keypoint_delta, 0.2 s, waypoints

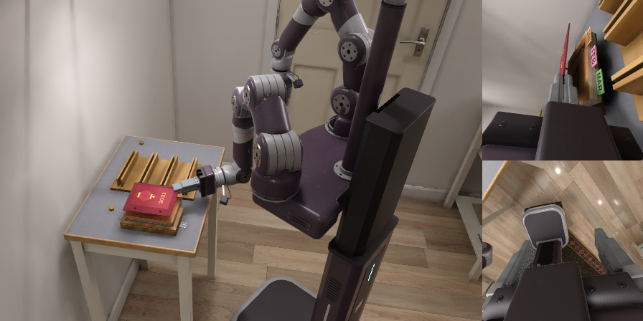R 170 801 1367, 0 100 0, 65 0 76, 94. L -156 933 1050, -93 8 -35, 4 99 13, 2. Base. Camera 1018, 3 61 79, 100 -5 0

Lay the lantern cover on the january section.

R500500500 L503509503502491495503500496 B500500500
